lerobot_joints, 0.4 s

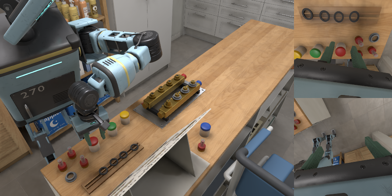R joints 40 133 6 116 -42 92 -157, 307 -394 345, 0 0 -100, 0 -100 0, 110. L joints 125 23 -99 106 -80 84 78, 438 58 117, -1 1 -100, -6 -100 -1, 43. Torso joints 438. Base. Camera 989 -93 763, -62 43 -65, 59 80 -3
{"right_j1.pos": 39.8, "right_j2.pos": 132.8, "right_j3.pos": 5.9, "right_j4.pos": 116.3, "right_j5.pos": -42.1, "right_j6.pos": 91.9, "right_j7.pos": -157.2, "right_grip.pos": 100, "left_j1.pos": 125.0, "left_j2.pos": 23.0, "left_j3.pos": -98.5, "left_j4.pos": 106.1, "left_j5.pos": -80.1, "left_j6.pos": 83.9, "left_j7.pos": 78.3, "left_grip.pos": 39, "t1.pos": 438.2, "forward.pos": 0.0, "left.pos": 0.0, "turn_left.pos": 0.0}

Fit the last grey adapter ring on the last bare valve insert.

{"right_j1.pos": 39.6, "right_j2.pos": 132.7, "right_j3.pos": 5.8, "right_j4.pos": 116.4, "right_j5.pos": -42.2, "right_j6.pos": 91.7, "right_j7.pos": -157.1, "right_grip.pos": 100, "left_j1.pos": 122.5, "left_j2.pos": 5.8, "left_j3.pos": -98.6, "left_j4.pos": 91.1, "left_j5.pos": -80.3, "left_j6.pos": 82.5, "left_j7.pos": 80.4, "left_grip.pos": 39, "t1.pos": 439.2, "forward.pos": -0.1, "left.pos": 0.0, "turn_left.pos": 0.0}
